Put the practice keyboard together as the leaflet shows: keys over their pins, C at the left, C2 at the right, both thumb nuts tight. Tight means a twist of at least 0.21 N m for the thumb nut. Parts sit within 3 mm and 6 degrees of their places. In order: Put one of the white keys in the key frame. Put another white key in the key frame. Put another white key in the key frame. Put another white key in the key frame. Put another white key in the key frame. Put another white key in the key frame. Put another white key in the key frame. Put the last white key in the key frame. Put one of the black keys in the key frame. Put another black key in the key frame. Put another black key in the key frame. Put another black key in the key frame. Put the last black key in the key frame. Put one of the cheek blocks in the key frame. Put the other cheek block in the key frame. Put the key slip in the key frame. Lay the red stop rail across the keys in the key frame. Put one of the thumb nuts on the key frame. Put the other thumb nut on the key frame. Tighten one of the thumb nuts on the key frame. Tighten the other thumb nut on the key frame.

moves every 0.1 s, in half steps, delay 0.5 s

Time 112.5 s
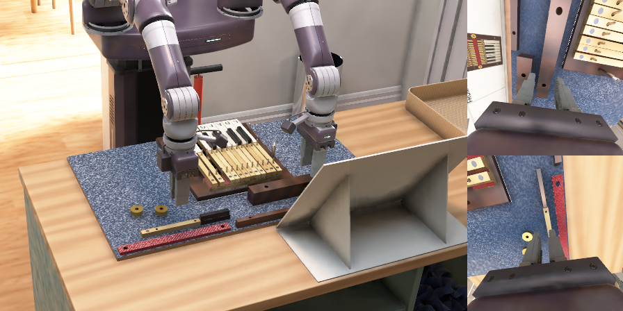C532 R486749593502600499540498409018e462661651 L563748636500600501459499591040e544653692

R499498502
hold
R498498504
R498510504
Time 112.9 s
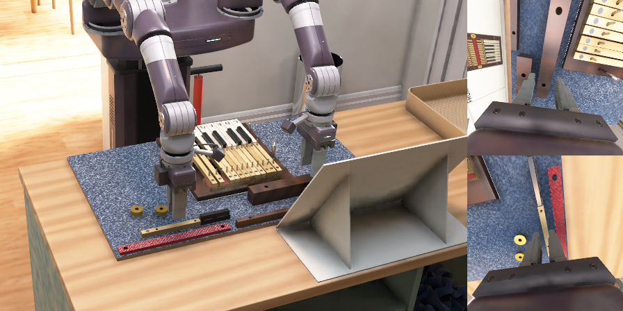C532 R486754592502600498541497409018e462664651 L563747637500600501459499591040e544653692

R499522502
R499528502
R499526502
R499520502
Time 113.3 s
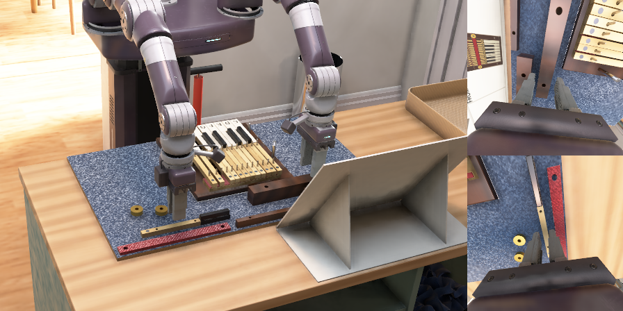C532 R486754592502600498541497409018e462664651 L563747636500600501459499591040e543653692

R501514503
R501506503
hold
hold
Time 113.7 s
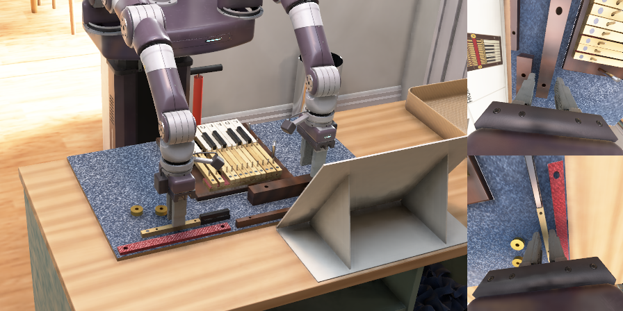C532 R486760592502600498541498409018e462670651 L563747636500600501459499591040e544653692

hold
R498496504500500500482
hold
hold
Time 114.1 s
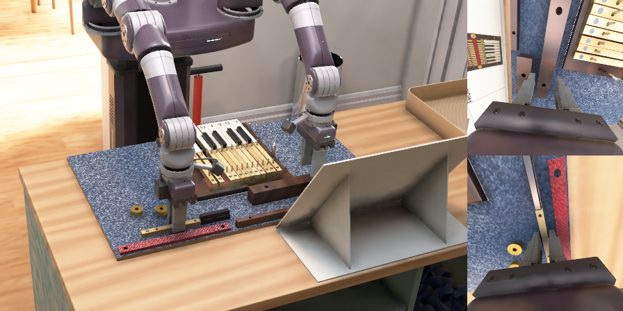C532 R486762592502600498541497409018e462672650 L563747636500600501459499591040e544653692

hold
hold
hold
hold
hold
